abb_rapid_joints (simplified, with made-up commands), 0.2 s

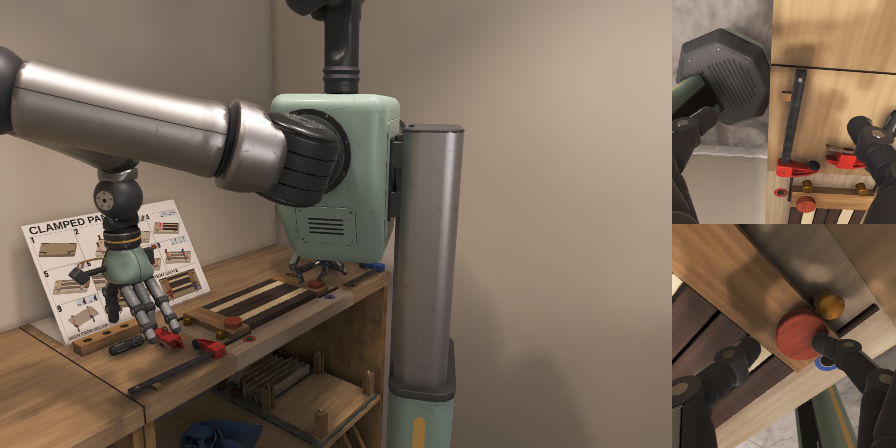R joints 86 103 -115 132 -69 -18 -91, 232 -450 909, -3 -2 -100, -89 -45 4, 39, tips 0 -27 145, 23 98 133, 0 29 147, -23 102 129. L joints 109 35 -114 127 -71 5 -24, 407 151 1022, 0 1 -100, 91 -41 0, 99, tips 0 59 145, 23 -102 129, 0 -58 146, -23 -102 129. Torso joints 824. Base. Camera -119 852 1413, 20 -95 -24, -98 -21 1
T_ROB_R: MoveAbsJ [86.1,103.2,-114.9,132.2,-69.4,-18.2,-91.1], v10, fine, tool0;
T_ROB_R: g_MoveTo 38.6;
T_ROB_R: Set_thumb [0.0,-27.2,145.2];
T_ROB_R: Set_index [23.0,98.0,133.2];
T_ROB_R: Set_middle [0.0,29.1,147.4];
T_ROB_R: Set_ring [-23.0,102.1,129.3];
T_ROB_L: MoveAbsJ [109.1,35.2,-114.2,127.5,-70.8,4.6,-24.4], v10, fine, tool0;
T_ROB_L: g_MoveTo 98.9;
T_ROB_L: Set_thumb [0.0,59.0,145.2];
T_ROB_L: Set_index [23.0,-102.2,129.3];
T_ROB_L: Set_middle [0.0,-57.7,146.5];
T_ROB_L: Set_ring [-23.0,-102.4,129.1];
Set_torso [823.9];
Set_base [0.0,0.0,0.0];

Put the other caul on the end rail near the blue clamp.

T_ROB_R: MoveAbsJ [85.9,104.4,-115.0,132.6,-68.6,-18.1,-92.0], v30, fine, tool0;
T_ROB_R: g_MoveTo 67.4;
T_ROB_R: Set_thumb [0.0,-38.2,145.2];
T_ROB_R: Set_index [23.0,102.0,129.2];
T_ROB_R: Set_middle [0.0,50.1,148.4];
T_ROB_R: Set_ring [-23.0,101.8,129.5];
T_ROB_L: MoveAbsJ [109.2,35.2,-114.2,127.5,-70.9,4.7,-24.4], v10, fine, tool0;
T_ROB_L: g_MoveTo 99.6;
T_ROB_L: Set_thumb [0.0,59.4,145.1];
T_ROB_L: Set_index [23.0,-102.0,129.0];
T_ROB_L: Set_middle [0.0,-57.7,146.4];
T_ROB_L: Set_ring [-23.0,-102.0,129.2];
Set_base [0.1,0.0,0.0];
